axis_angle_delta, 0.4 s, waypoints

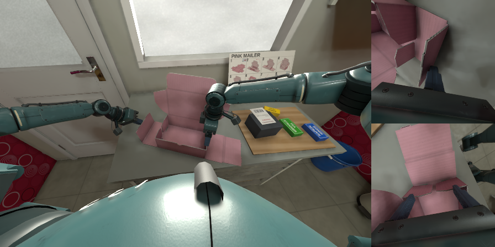R 448 -49 87, 2 -1 -100, -99 13 -2, 95. L 502 284 48, 37 -52 -77, 8 84 -53, 0. Base. Head 7 49. Camera 104 10 534, 66 9 -75, 13 -99 0

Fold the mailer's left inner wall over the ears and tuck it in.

right position: -0.4 -0.1 -1.6; rotation: -0.13 0.98 0.12 0.9; gripper: 9.6
left position: 1.1 -1.1 -2.6; rotation: -0.27 0.15 -0.95 1.3
base: 0.0 0.0 0.0
head: 0.1 0.0
